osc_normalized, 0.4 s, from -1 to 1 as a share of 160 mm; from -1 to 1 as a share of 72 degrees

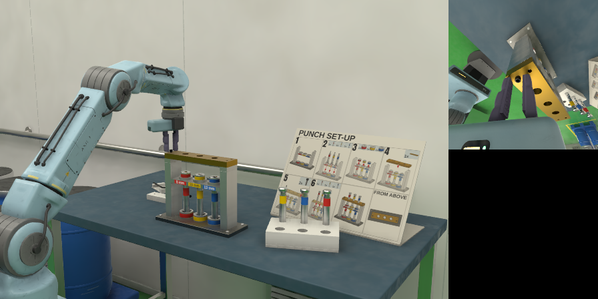R 657 101 228, 0 0 -100, 93 -37 0, 18. Base. Camera -463 -901 497, 80 58 -18, 59 -81 0

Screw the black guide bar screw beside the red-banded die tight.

[-0.003, 0.040, 0.001, -0.002, 0.004, 0.644, 0.49, 0.000, 0.000, 0.000]
